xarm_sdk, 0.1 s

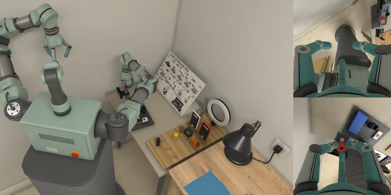R 614 -123 193, 0 1 -100, -88 -48 0, 22, tips 0 -20 146, 17 9 145, -17 9 145. L 364 171 571, -1 0 -100, 69 -72 -1, 59, tips 0 38 139, 32 -19 139, -32 -19 139. Base. Camera -520 -392 1340, 68 7 -73, 17 -98 6
right.set_servo_cartesian([614.3, -123.2, 193.3, -179.8, 0.4, -61.1])
right.set_gripper_position(134)
right.move_thumb(0.0, -19.6, 145.6)
right.move_index(16.8, 8.6, 145.0)
right.move_middle(-16.9, 9.2, 145.0)
left.set_servo_cartesian([363.8, 171.3, 571.0, -179.7, 0.5, 43.7])
left.set_gripper_position(353)
left.move_thumb(0.0, 37.6, 139.4)
left.move_index(32.2, -19.3, 138.6)
left.move_middle(-32.2, -19.0, 139.4)
base.move(0.0, 0.0, 0.0)

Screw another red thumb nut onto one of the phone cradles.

right.set_servo_cartesian([614.0, -123.9, 192.9, -179.8, 0.4, -61.1])
right.set_gripper_position(46)
right.move_thumb(0.0, -0.6, 135.7)
right.move_index(-2.1, -5.2, 133.0)
right.move_middle(2.3, -5.4, 132.0)
left.set_servo_cartesian([363.8, 171.5, 571.0, -179.7, 0.5, 43.7])
left.set_gripper_position(355)
left.move_thumb(0.0, 37.7, 139.6)
left.move_index(32.5, -19.4, 138.7)
left.move_middle(-32.0, -19.2, 139.5)
base.move(0.1, -0.1, 0.0)
